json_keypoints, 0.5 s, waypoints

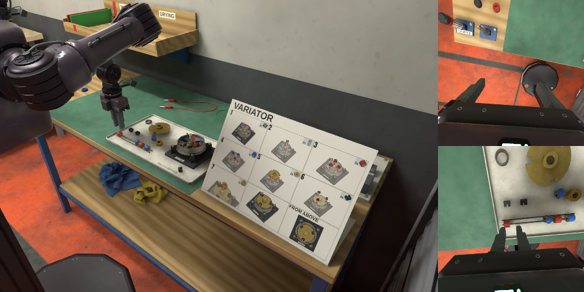R 438 23 64, -1 -1 -100, -12 -99 1, 22. L 360 454 280, 0 0 -100, 0 -100 0, 110. Base. Camera -254 -843 661, 71 43 -56, 52 -86 0
{"right": {"points": [438.6, 23.8, 184.2, 440.1, 43.8, 64.0, 435.0, 2.2, 64.3]}, "left": {"points": [360.4, 454.3, 400.0, 360.1, 389.0, 280.1, 360.1, 519.0, 279.8]}, "base": [0.0, 0.0, 0.000]}

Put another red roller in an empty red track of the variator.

{"right": {"points": [436.1, 34.2, 174.5, 438.1, 54.7, 54.4, 433.8, 13.0, 54.6]}, "left": {"points": [360.4, 453.1, 400.4, 360.1, 388.0, 280.5, 360.1, 518.0, 280.3]}, "base": [0.0, 0.1, 0.000]}
